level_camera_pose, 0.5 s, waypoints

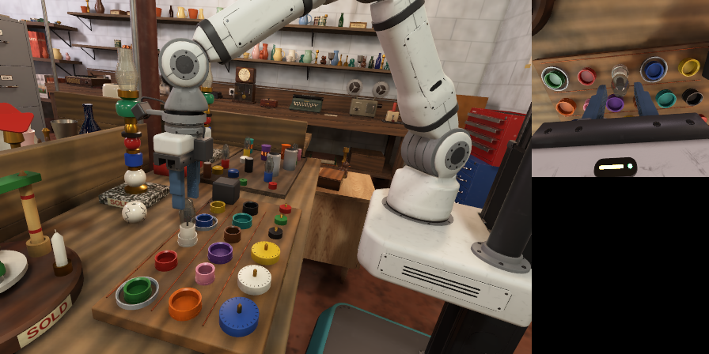R -126 219 456, 0 100 0, 25 0 97, 40. Camera 340, 3 35 94, 100 -9 0
R468555364500600500525500597040

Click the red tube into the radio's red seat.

R469550411500600500525500597043
